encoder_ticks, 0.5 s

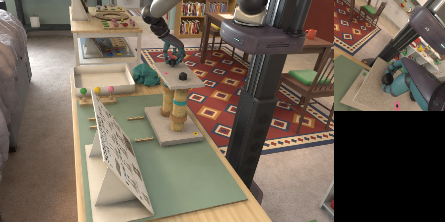R joints -31 66 -52 104 -141 -76 -40, 367 -69 320, 0 0 -100, -100 4 0, 30, tips 15 22 125, 24 66 125, 7 67 125, -10 43 56, -22 42 51. Torso joints 954. Base. Camera 795 1062 773, -30 -81 -51, -95 31 8
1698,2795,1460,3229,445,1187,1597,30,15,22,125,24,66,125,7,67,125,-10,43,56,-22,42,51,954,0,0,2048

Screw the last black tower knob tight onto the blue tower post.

1700,2800,1464,3225,448,1190,1598,14,16,31,123,23,61,124,6,64,124,-10,43,56,-21,41,51,954,0,0,2048
